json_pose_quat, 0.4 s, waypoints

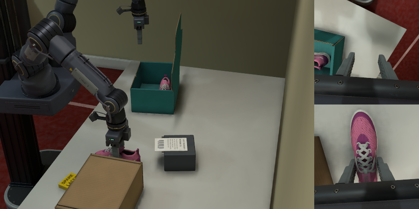R 462 -488 44, -1 0 -100, 13 99 0, 42. L 433 205 187, 0 0 -100, -15 99 0, 50. Base. Camera 776 -1742 1046, -12 84 -53, 99 13 -2
{"right": {"position": [0.462, -0.488, 0.044], "rotation": [0.003, -0.065, -0.998, -0.002], "gripper": 0.042}, "left": {"position": [0.433, 0.205, 0.187], "rotation": [0.001, 0.077, -0.997, -0.002], "gripper": 0.050}, "base": [0.000, 0.000, 0.000]}

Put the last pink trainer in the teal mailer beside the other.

{"right": {"position": [0.464, -0.482, 0.093], "rotation": [-0.001, -0.052, -0.999, -0.003], "gripper": 0.030}, "left": {"position": [0.433, 0.205, 0.188]}}
